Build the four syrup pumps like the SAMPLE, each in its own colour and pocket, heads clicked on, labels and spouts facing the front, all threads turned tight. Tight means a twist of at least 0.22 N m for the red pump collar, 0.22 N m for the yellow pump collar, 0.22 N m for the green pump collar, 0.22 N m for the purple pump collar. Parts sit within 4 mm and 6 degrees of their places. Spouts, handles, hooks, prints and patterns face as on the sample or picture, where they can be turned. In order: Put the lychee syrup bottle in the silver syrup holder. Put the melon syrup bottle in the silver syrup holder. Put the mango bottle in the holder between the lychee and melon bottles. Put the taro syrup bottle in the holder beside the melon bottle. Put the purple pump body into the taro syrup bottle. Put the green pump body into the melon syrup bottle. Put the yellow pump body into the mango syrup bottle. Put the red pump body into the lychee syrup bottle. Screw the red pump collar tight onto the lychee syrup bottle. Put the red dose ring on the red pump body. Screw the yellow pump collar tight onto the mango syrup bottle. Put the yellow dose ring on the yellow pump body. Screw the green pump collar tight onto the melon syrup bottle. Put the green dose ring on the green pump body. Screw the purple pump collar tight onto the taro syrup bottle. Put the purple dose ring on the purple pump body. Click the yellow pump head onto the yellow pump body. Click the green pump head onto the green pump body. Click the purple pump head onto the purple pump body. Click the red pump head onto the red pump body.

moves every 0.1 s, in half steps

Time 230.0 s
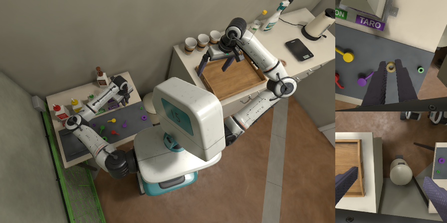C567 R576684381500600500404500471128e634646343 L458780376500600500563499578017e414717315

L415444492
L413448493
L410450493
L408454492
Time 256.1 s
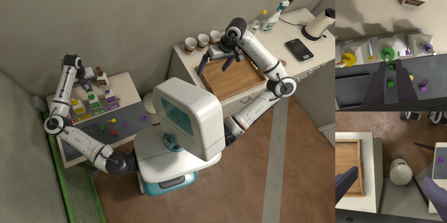C567 R576684381500600500404500471128e633646343 L409751381501600500590499544017e405697308

L484498499
L496500500
hold
hold
L500518500
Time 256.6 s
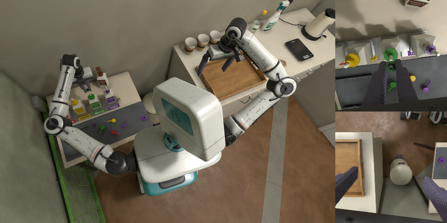C567 R576684381500600500404500471128e633646343 L407751381500600500590500544017e405696307

L498536499
L498538499
L500528500
L501524498
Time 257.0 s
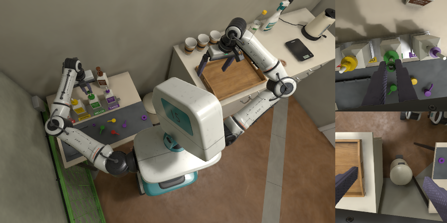C567 R576684381500600500404500471128e633646343 L407758381500600500590500544017e405700307

L500524500
L502524501
L502524501
L500522500
